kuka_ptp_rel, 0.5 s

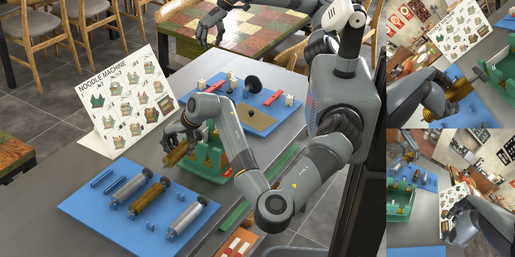R joints 136 122 -114 125 110 -69 -2, 470 -357 345, 0 -1 -100, 86 51 -1, 31, tips 17 23 123, 26 71 125, 6 71 125, -15 71 121. L joints 44 59 -32 128 64 -86 35, 526 126 217, -9 5 -99, -87 49 11, 33, tips 17 -23 123, 26 -72 124, 6 -72 124, -15 -73 121. Torso joints 640. Base. Camera 376 1322 1172, 8 -80 -59, -100 -10 0

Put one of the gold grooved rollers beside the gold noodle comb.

R: PTP_REL {A1 0.05, A2 -0.05, A3 0.05, A4 -0.07, A5 0.06, A6 -0.08, A7 0.01}
R: GRIP(31.3)
L: PTP_REL {A1 14.86, A2 -13.49, A3 -10.94, A4 -0.02, A5 2.23, A6 -13.46, A7 16.90}
L: GRIP(18.2)
